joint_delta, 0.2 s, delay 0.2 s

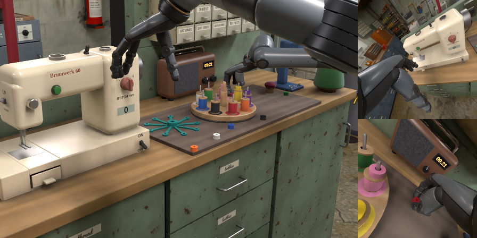R joints 30 62 -33 86 43 -57 42, 671 -435 28, 3 -1 -100, 97 -25 3, 12, tips 17 34 123, 25 63 124, 6 62 124, -13 41 59. L joints 74 108 -57 106 -88 69 -146, 528 356 295, 0 0 -100, -98 -21 0, 96, tips 17 13 122, 29 -106 123, 6 -107 125, -18 -107 121. Torso joints 641. Camera -10 1158 538, 47 -82 -34, -86 -50 1

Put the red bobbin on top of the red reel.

R500504503502504498497488t501509497i500495498m500495498r500502498 L500499500500499501500500
